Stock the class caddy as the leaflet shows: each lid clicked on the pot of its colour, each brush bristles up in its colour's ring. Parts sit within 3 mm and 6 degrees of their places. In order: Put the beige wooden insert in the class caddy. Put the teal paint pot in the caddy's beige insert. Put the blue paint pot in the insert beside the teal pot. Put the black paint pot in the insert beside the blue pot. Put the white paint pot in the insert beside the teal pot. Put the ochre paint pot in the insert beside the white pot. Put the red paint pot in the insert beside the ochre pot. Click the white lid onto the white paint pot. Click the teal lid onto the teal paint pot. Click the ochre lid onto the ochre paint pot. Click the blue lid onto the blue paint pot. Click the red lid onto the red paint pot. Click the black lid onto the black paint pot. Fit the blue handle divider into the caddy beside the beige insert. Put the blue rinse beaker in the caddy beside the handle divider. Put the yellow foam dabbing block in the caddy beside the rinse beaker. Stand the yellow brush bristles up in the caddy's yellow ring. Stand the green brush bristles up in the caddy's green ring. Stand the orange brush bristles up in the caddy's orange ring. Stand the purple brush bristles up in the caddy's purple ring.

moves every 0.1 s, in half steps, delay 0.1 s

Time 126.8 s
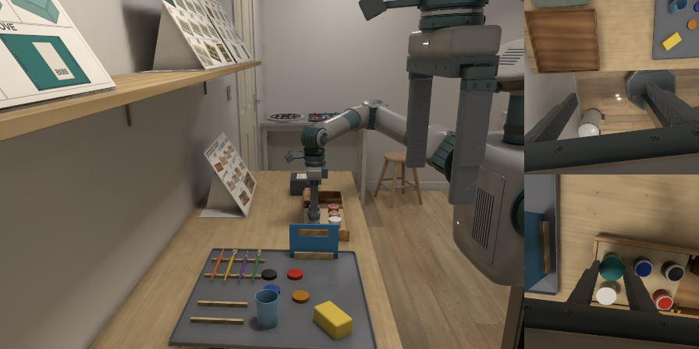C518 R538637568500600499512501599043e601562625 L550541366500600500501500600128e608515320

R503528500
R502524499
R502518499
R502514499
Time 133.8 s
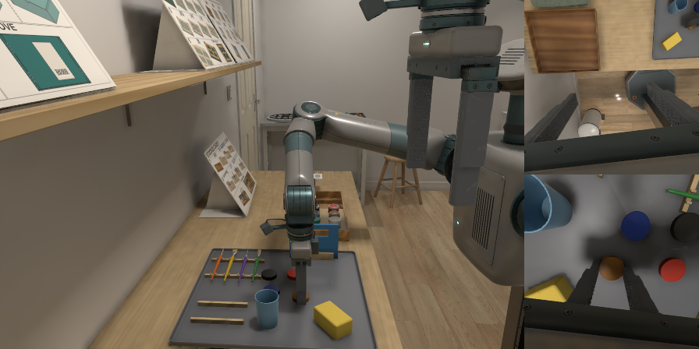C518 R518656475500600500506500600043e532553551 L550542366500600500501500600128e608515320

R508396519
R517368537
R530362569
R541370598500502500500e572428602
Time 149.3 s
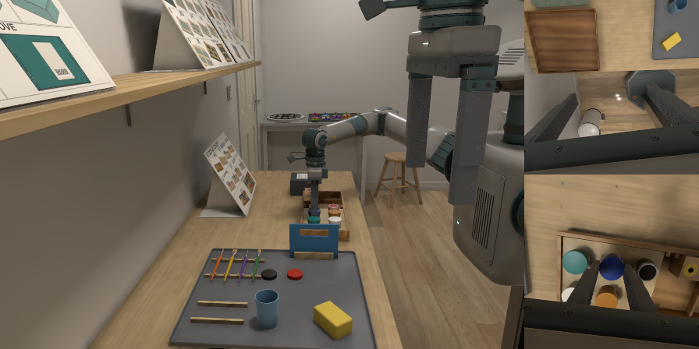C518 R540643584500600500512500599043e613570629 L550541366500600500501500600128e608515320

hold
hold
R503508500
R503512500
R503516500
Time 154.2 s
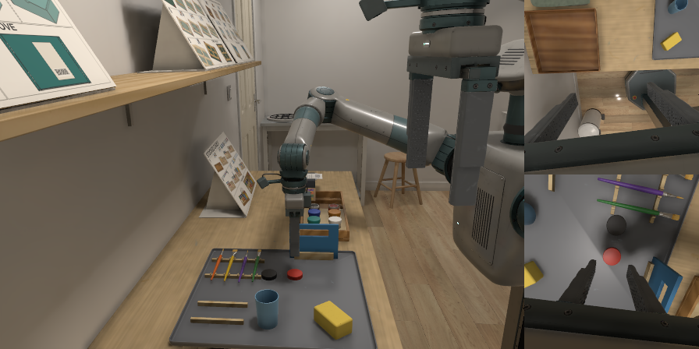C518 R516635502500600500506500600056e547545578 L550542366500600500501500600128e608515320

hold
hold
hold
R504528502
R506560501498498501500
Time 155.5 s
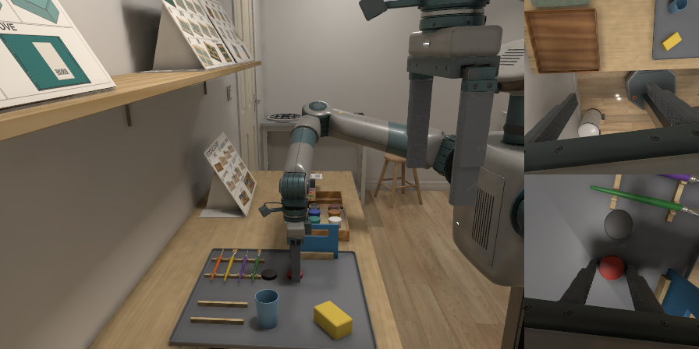C518 R517656502500600500505500600043e542556577 L550541366500600500501500600128e608515320

R500498500500500500490
R501494502498500501490
R501470502498500501490
R501438502
R501396502
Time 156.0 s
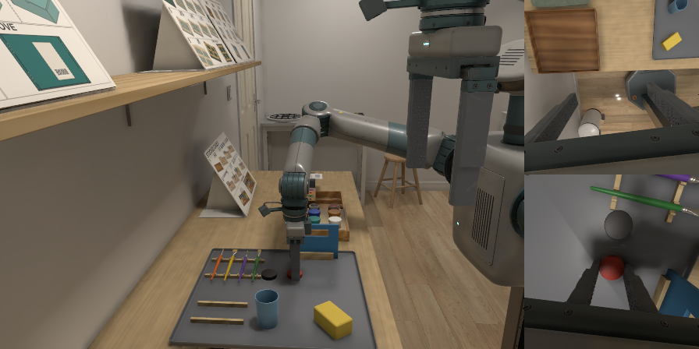C518 R516655502500600500505500600043e543556577 L550542366500600500501500600128e608515320

R505366506e530428512
R518356532502502499500e549420532
R533364563
R550396604500502497500
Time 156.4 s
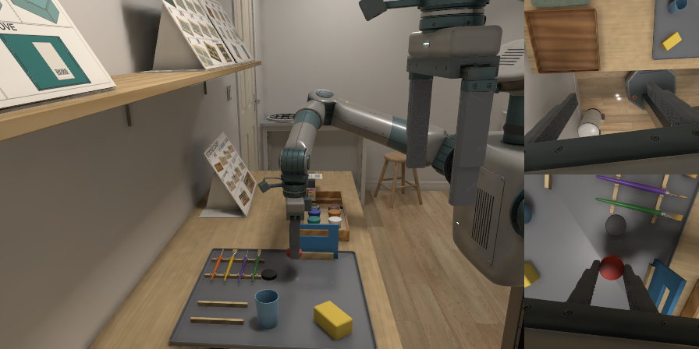C518 R517636503499600499505501600043e548545580 L550542366500600500501500600128e608515320

R564428633
R572458653499502498500e623512627
R575478660502504499500e633526627
R576490662502504499500e641542620
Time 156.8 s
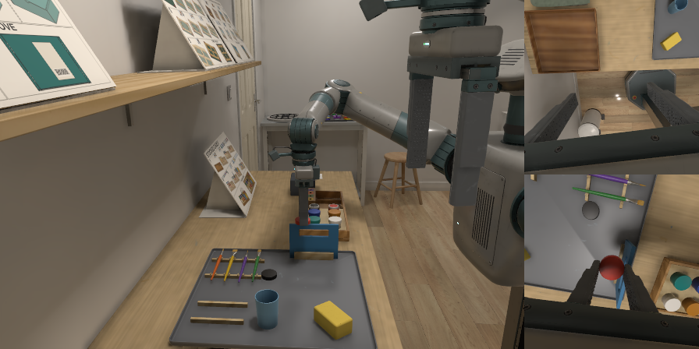C518 R525621522499600499506501600043e565541598 L550542366500600500501500600128e608515320

R576496662
R576500662502504499500
R578502663
R578506661
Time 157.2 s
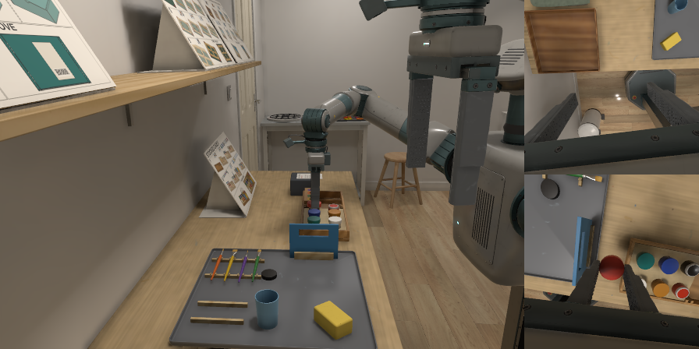C518 R537620549499600499508501600043e589550618 L550541366500600500501500600128e608515320

R577512659503504497500
R574520656
R573530652503504497500
R568550638
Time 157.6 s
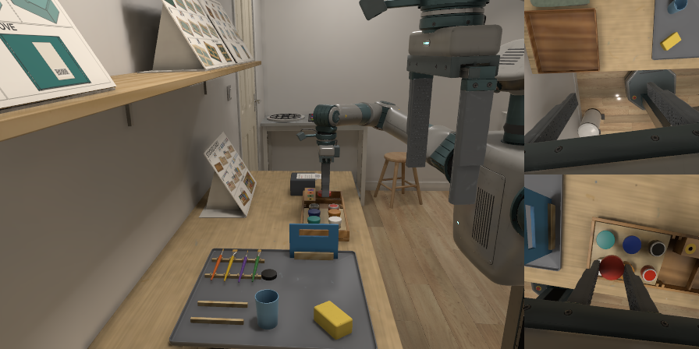C518 R549621575499600499510502599043e615566629 L550541366500600500501500600128e608515320

R558568620
R542578584e580566500
R525574550503502500500e553546499
R512552521e527526499
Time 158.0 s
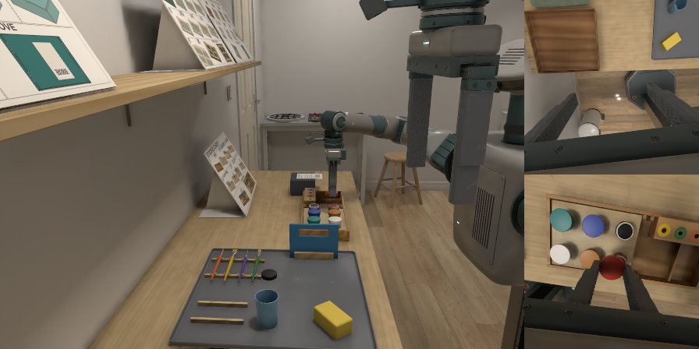C518 R559631596500600499511501599043e634581631 L550541367500600500501500600128e608515320

Re509514498
hold
hold
hold
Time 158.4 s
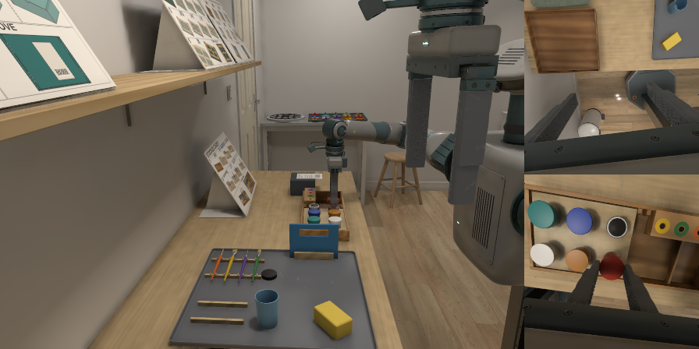C518 R560638598500600500512500599043e637585631 L550541366500600500501500600128e608515320

hold
R504502499
R507508497501502502500
R507516497
R505522496
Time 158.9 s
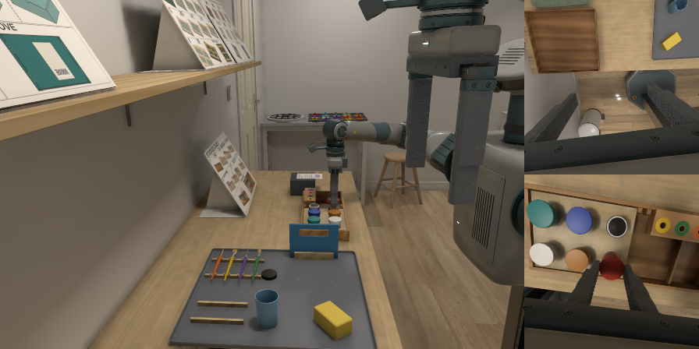C518 R560638598500600500512500599043e638585631 L550541367500600500501500600128e608515320

R502522499
R502518499
R502516499
R502512499
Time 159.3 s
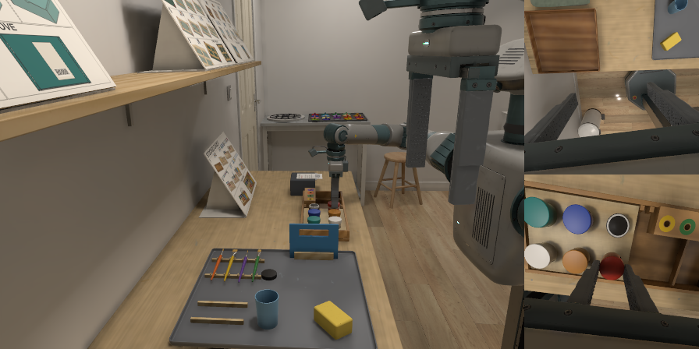C518 R561642598499600500513500599043e639586631 L550541367500600500501500600128e608515320

R503508500
hold
hold
hold
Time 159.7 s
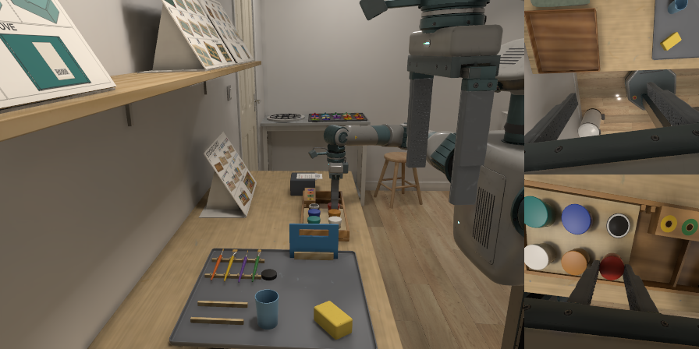C518 R561643598499600500513500599043e639586631 L550541366500600500501500600128e608515320

R503508500
R503512500
R503516500
R503516500
R503518500
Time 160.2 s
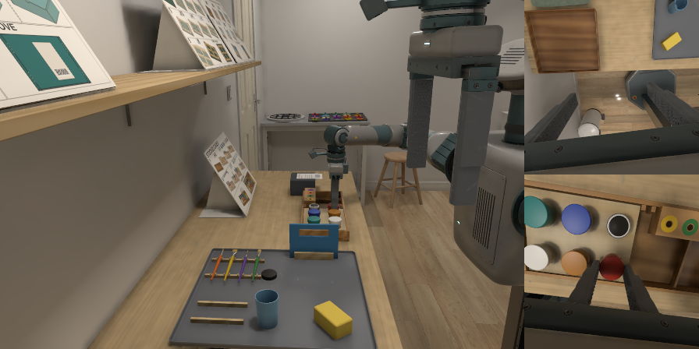C518 R561643598499600500513500599043e639586631 L550541366500600500501500600128e608515320

R503516500
R503510500
R503504500
R503502500
hold
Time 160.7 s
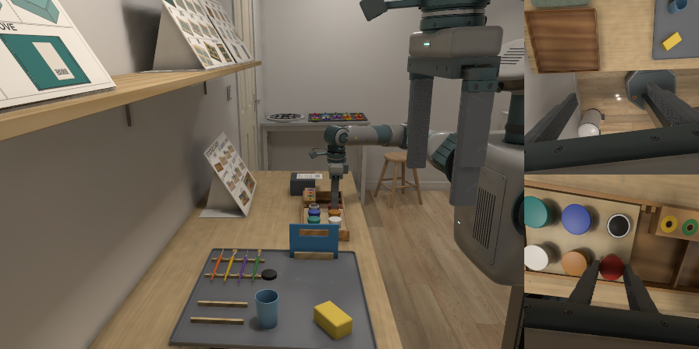C518 R560643598499600500513500599043e639586631 L550542366500600500501500600128e608515320

hold
hold
hold
R503502500500500500510
R503502500500500500507
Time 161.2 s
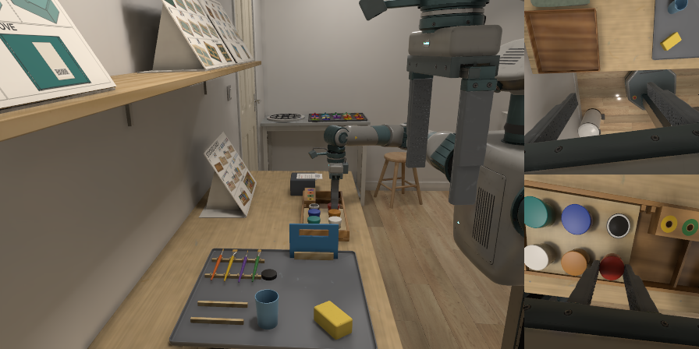C518 R560643598499600500513500599043e639586631 L550541366500600500501500600128e608515320

hold
hold
R502484499
R500460497
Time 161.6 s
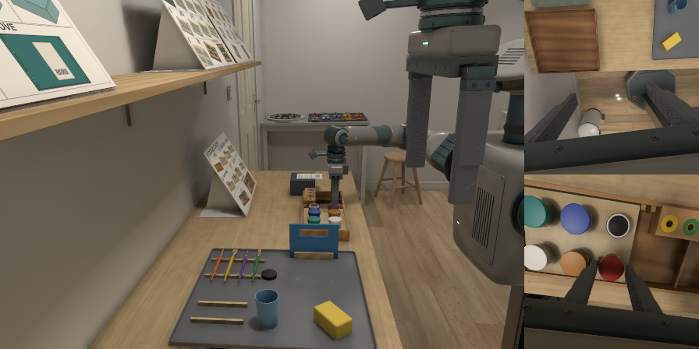C518 R561644598499600500513500599050e639586631 L550541367500600500501500600128e608515320

R491430482
R476404460500498500500
R456400430
R437412402
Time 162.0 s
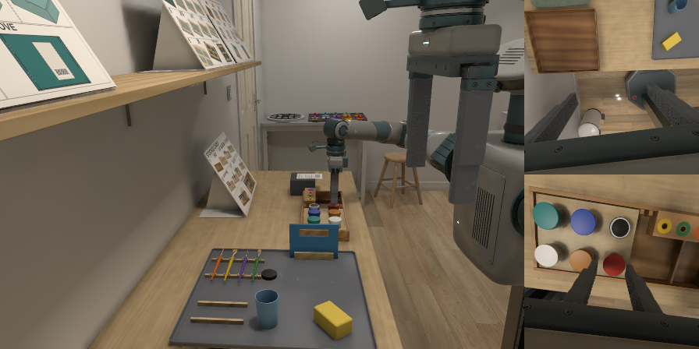C518 R559635596498600500513500599050e636583631 L550541367500600500501500600128e608515320

R423434382499498498500
R415454368499496498500e351388468
R412472363499496498503e347390454
R411484361e347398441
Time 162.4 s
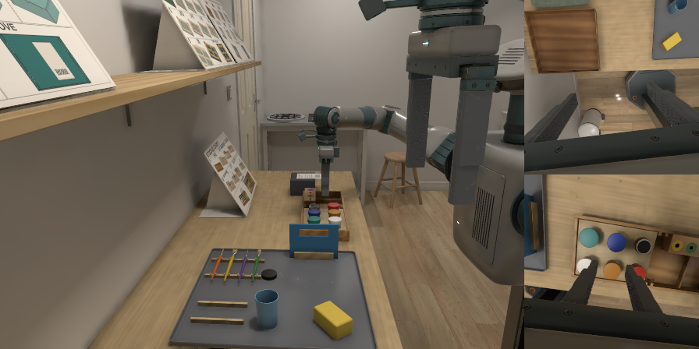C518 R547622578499600500511500599050e615566629 L550541366500600500501500600128e608515320

R411492361498498501500e350410428
R410496359498498501500e351424417
R410498359498496501500e355434406
R408500361
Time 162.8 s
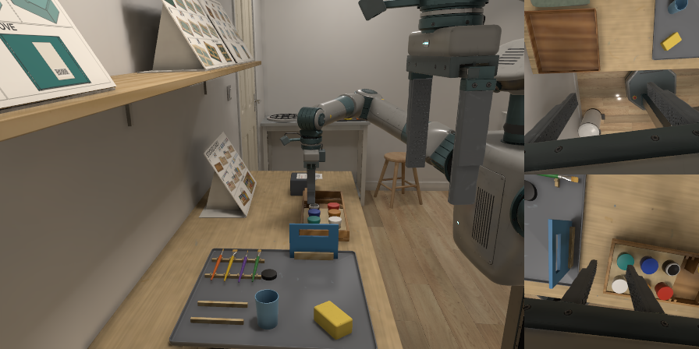C518 R532620555500600501510499600053e589550618 L550541366500600500501500600128e608515320

R408502361
R410504362498498501500
R411512364498496501503
R412520368e391492380
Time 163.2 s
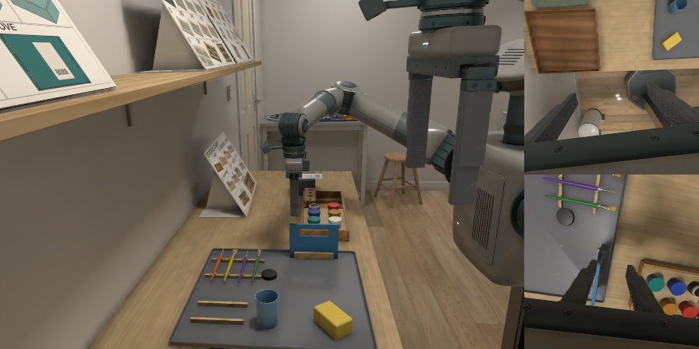C518 R517620532501600501508499600053e567542600 L550541366500600500501500600128e608515320

R418534376e400504383
R424550387497498503500e412518391
R440562410
R460566440
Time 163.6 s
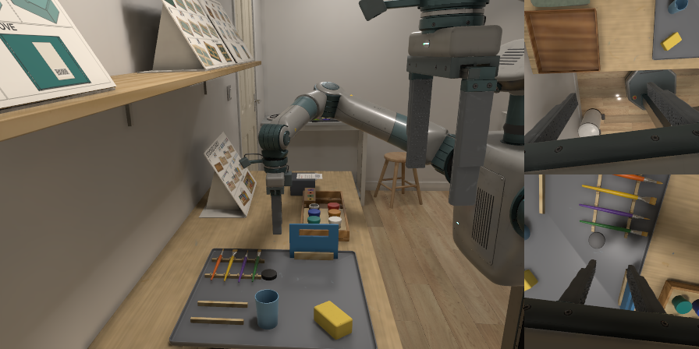C518 R503625511501600501506499600056e549542580 L550542366500600500501500600128e608515320

R476554470
R490534490
hold
hold
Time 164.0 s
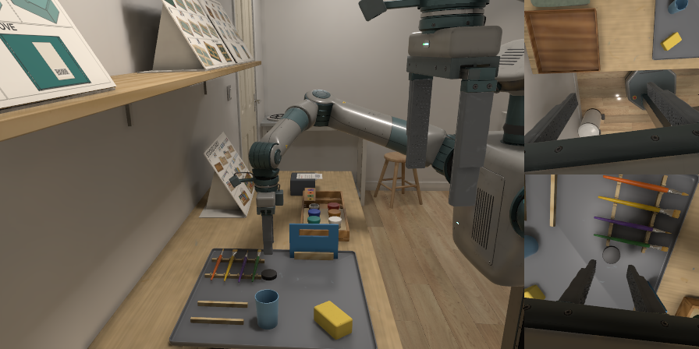C518 R498635503501600500506500600056e543547572 L550542366500600500501500600128e609515320

hold
hold
R501528502500498500500
R501560502
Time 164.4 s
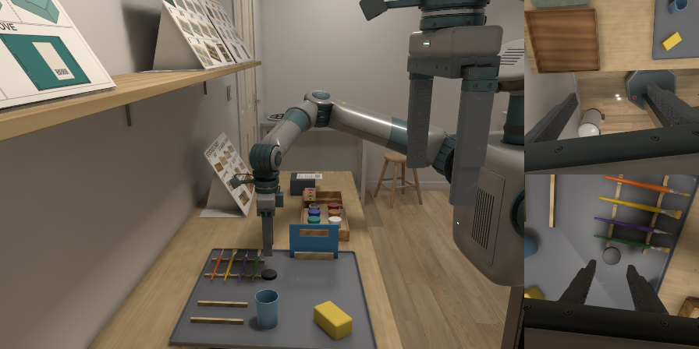C518 R498635503500600500506500600056e543547573 L550542366500600500501500600128e609515320

R501590502
R500600503
R501586502
R501562502
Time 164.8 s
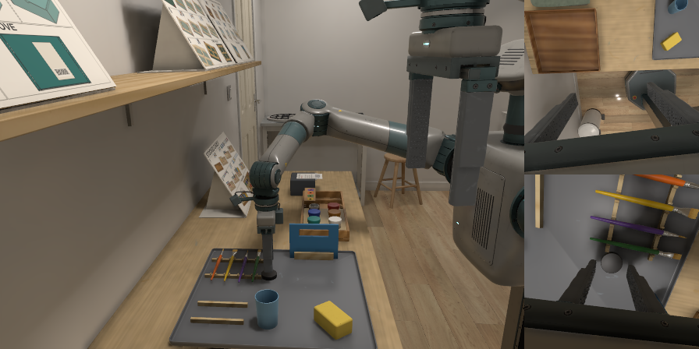C518 R497650503501600500505500600056e540554572 L550542366500600500501500600128e609515320

R503534500
R501514502501500502460
R501502502501500502460
R501500502500500500460
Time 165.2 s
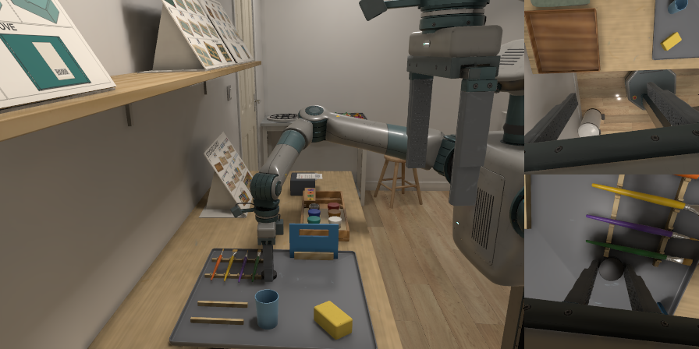C518 R498656503500600500505500600043e539559571 L550542366500600500501500600128e609515320

R503498500500500500490
R503494500500500500490
R503472500500500500490e504478499
R503440503
R506400511
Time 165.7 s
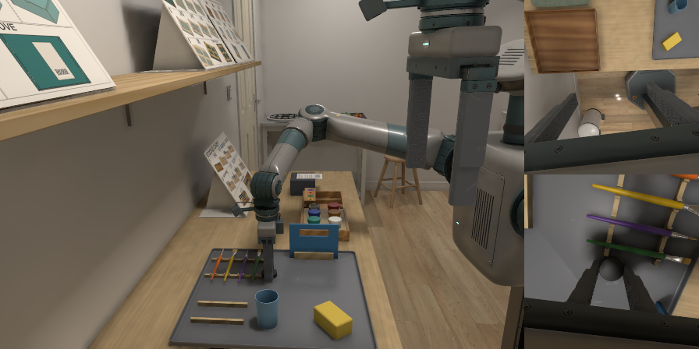C518 R498654503500600500505500600043e539558571 L550542366500600500501500600128e609515320

R512370524
R526362551500502500500
R541370583
R555396613
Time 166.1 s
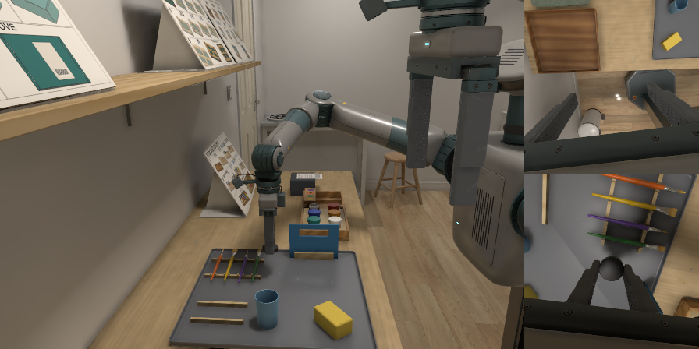C518 R500634508499600500506500600043e544547575 L550542366500600500501500600128e609515320

R564422636499502498500e597476612
R571450648500504497500e607492617
R574470656e614508616
R574486659502504499500e619526612
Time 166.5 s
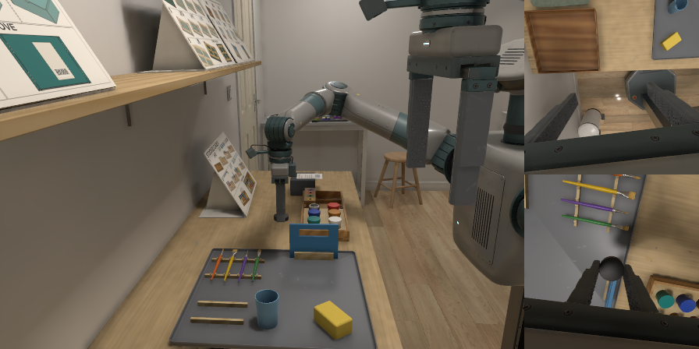C518 R509621529499600499507501600043e560542594 L550541366500600500501500600128e608515320

R575494660e625538607
R575498660502504499500e629548599
R576502662e631556590
R575504660502504499500e630564578
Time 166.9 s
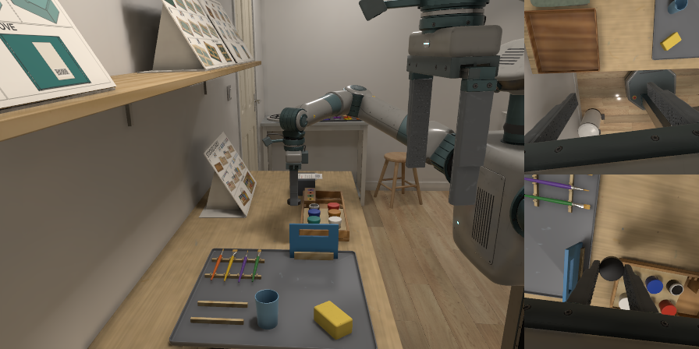C518 R521619556499600499509501600043e581547612 L550541366500600500501500600128e608515320

R574510656e629570568
R573520652e625572556
R571530648503504497500
R565550635
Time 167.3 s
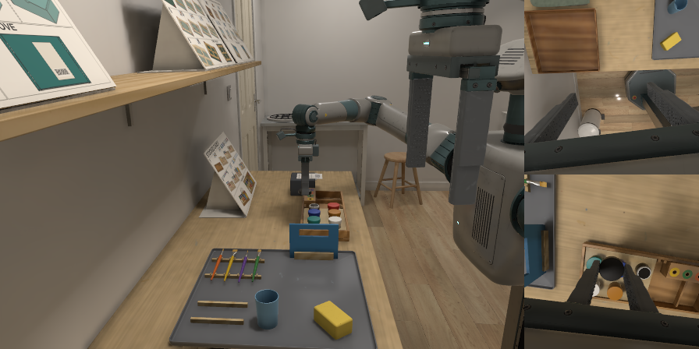C518 R533621581499600499510501599043e603558625 L550541366500600500501500600128e608515320

R556568617
R540578581502502499500
R523572548
R512550521
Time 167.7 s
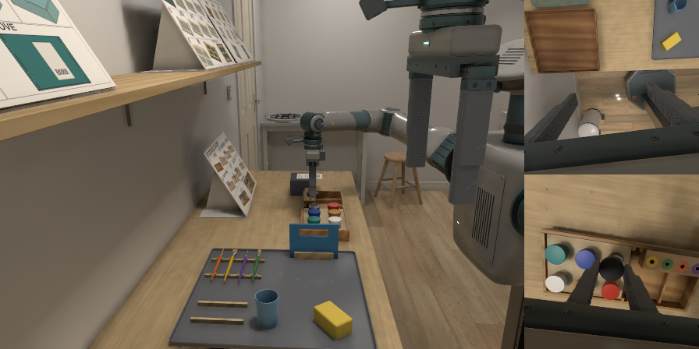C518 R541632599500600499512501599043e619571630 L550541367500600500501500600128e608515320

hold
hold
hold
hold
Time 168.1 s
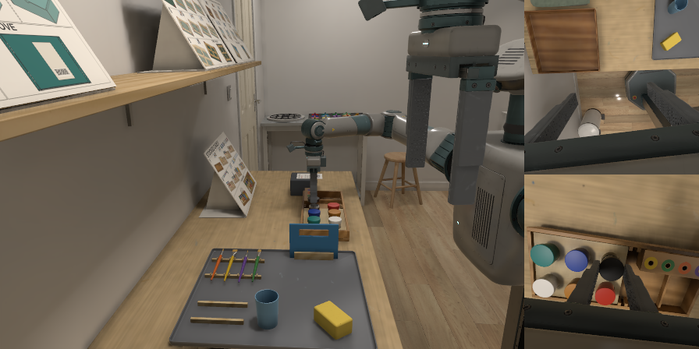C518 R542637601500600500512500599043e621573630 L550541366500600500501500600128e608515320

hold
hold
R502498496
R501498494
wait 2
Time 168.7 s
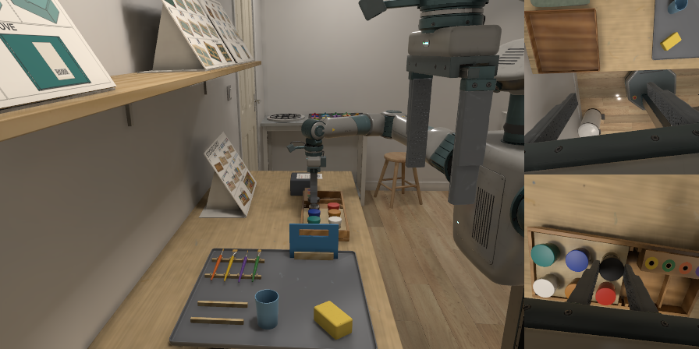C518 R542637601500600500512500599043e621573630 L550541367500600500501500600128e608515320

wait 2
R504500499
R509504498
R509516498501500502500
R506524498
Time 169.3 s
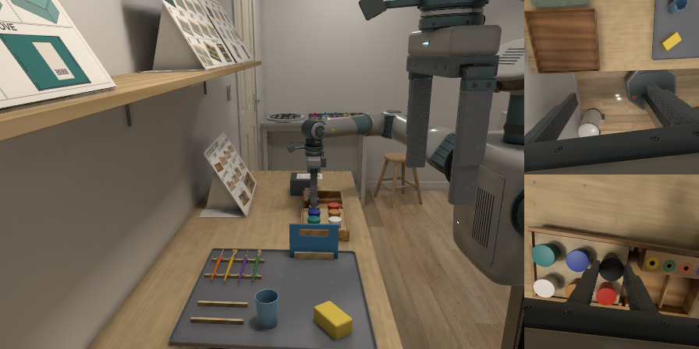C518 R542637600500600500512500599043e621573630 L550541366500600500501500600128e608515320

R503526500
R502522499
R502518499
R502514499
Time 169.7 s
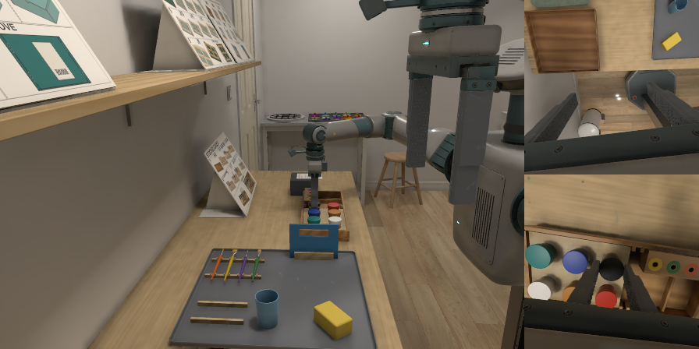C518 R542642600500600500512500599043e622574631 L550541367500600500501500600128e608515320

hold
hold
hold
hold
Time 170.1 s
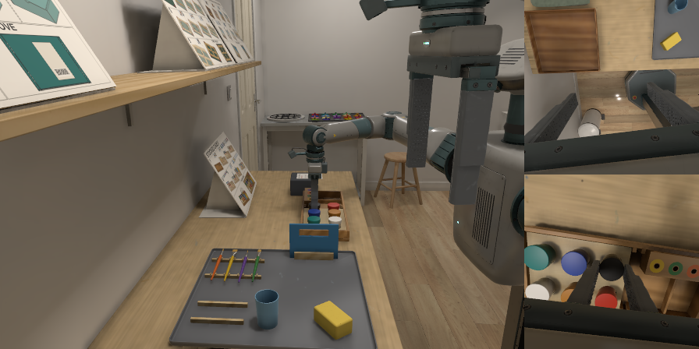C518 R542643600499600501512500599043e622574631 L550541366500600500501500600128e608515320

R503508500
R503512500
R503516500
R503516500
R503516500
hold
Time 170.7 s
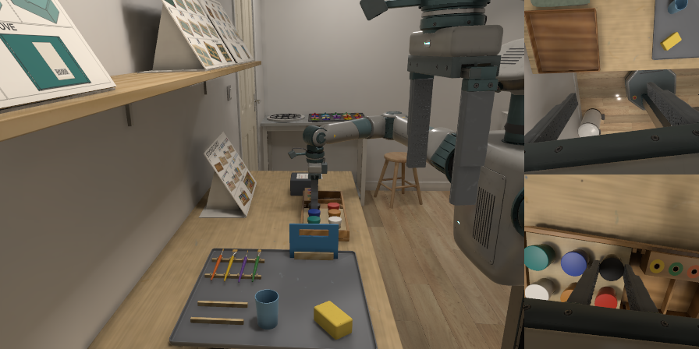C518 R542643600499600501512499599043e622574631 L550541366500600500501500600128e608515320

R503510500
R503502500
hold
hold
hold
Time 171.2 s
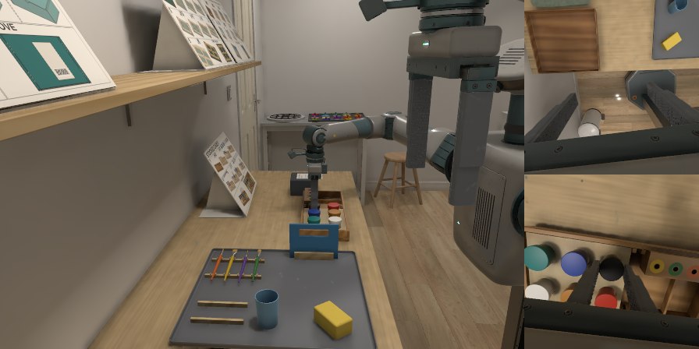C518 R542643600499600500512500599043e622575631 L550542366500600500501500600128e608515320

R504502499500500500510
R504502499500500500507
hold
hold
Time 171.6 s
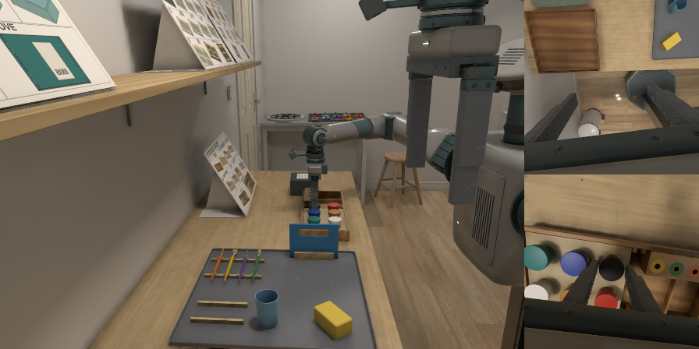C518 R542644600499600500512500599050e622575631 L550541367500600500501500600128e608515320

R502492499
R500468497
R498440488500500500497
R495412458
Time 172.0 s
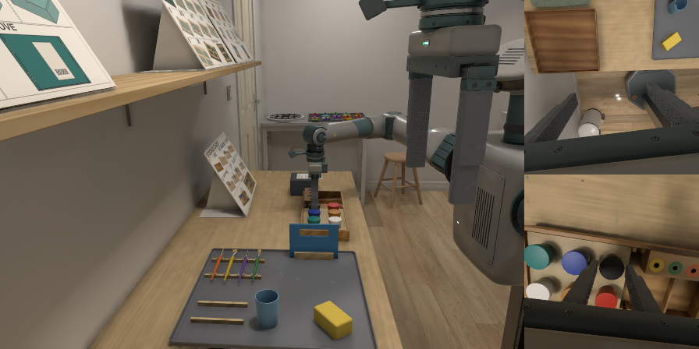C518 R542641600499600500512500599047e622575631 L550541367500600500501500600128e608515320

R492400419499500498495e451450490
R486410380e424432482
R482430353500498500495e406420473
R481456336e389418461
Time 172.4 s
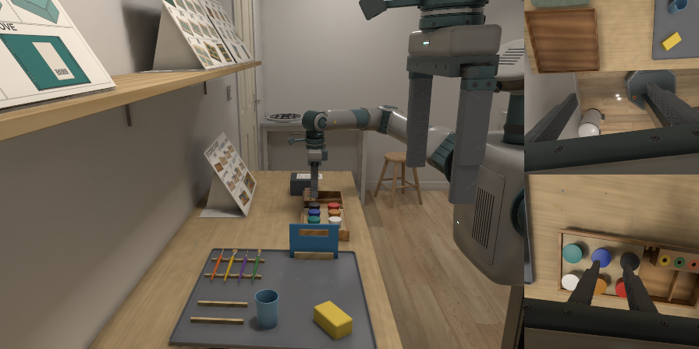C518 R540626587499600500512500599037e616568629 L550541367500600500501500600128e608515320

R480476326499498498495e379416451
R481490323e369420439
R481496323499498498496e363424425
R480498326e364430414
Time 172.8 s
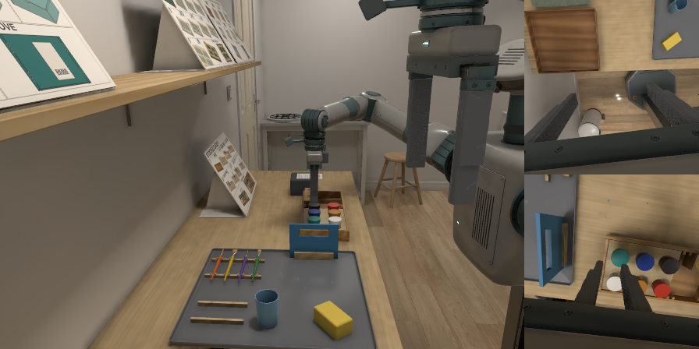C518 R537622559500600501511499599028e597554622 L550541366500600500501500600128e608515320

R481500336e372438408
R485500360e393452414
R489500394e420468433
R494500435496500501500
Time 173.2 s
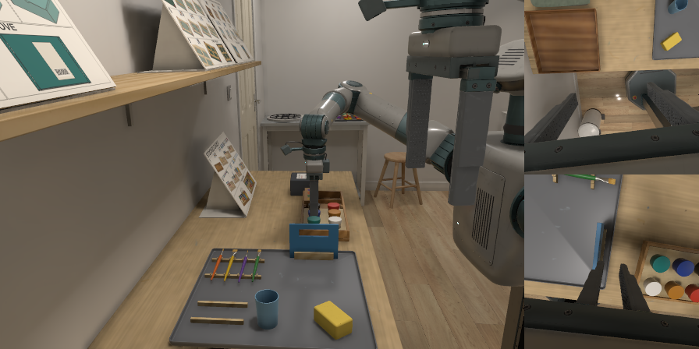C518 R533622533500600502510498599028e576543607 L550542366500600500501500600128e608515320

R498500468496500501497
hold
hold
hold
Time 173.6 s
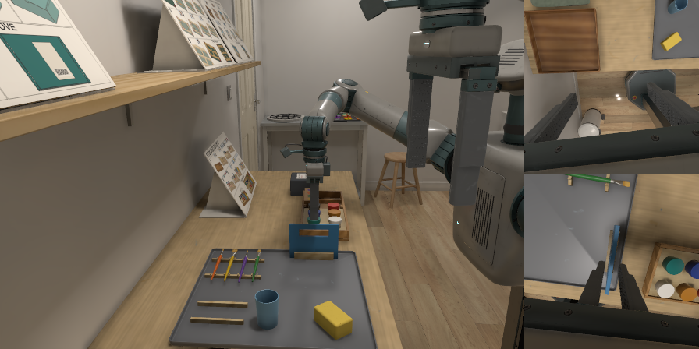C518 R533622527500600500511500599025e570541602 L550541366500600500501500600128e608515320

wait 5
R503500503
hold
hold
hold
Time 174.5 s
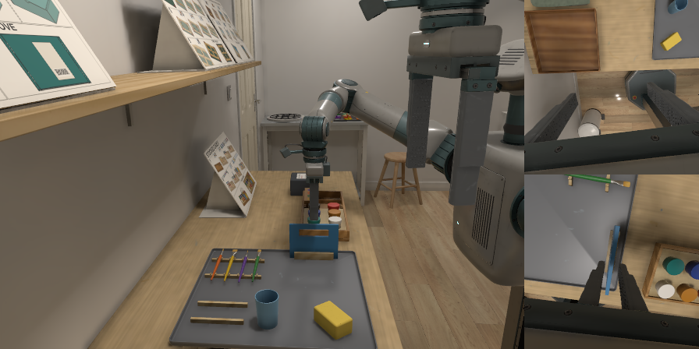C518 R533622527500600500510500599025e570541603 L550541366500600500501500600128e608515320

hold
R503526500
R503552500
R503578500502500499500
R501586502e474536493
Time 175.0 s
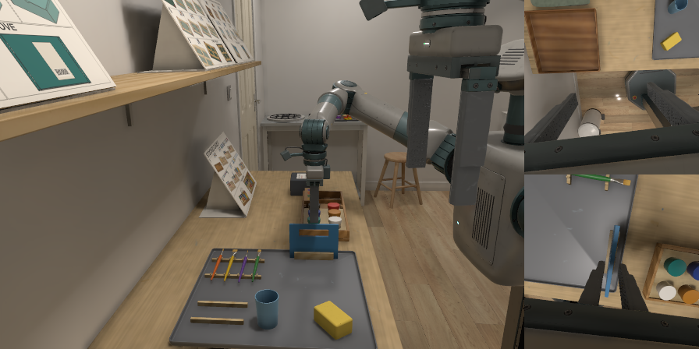C518 R533626527500600500510500599025e569543603 L550541366500600500501500600128e608515320

R501574502500500500500
R503552500
R503528500
R503512500498500501474
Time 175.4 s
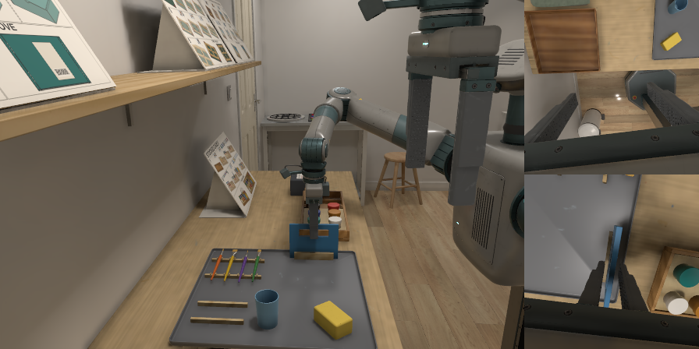C518 R533639527501600500510500599025e566548602 L550542366500600500501500600128e608515320

hold
R503500500500500500500
hold
R503494500
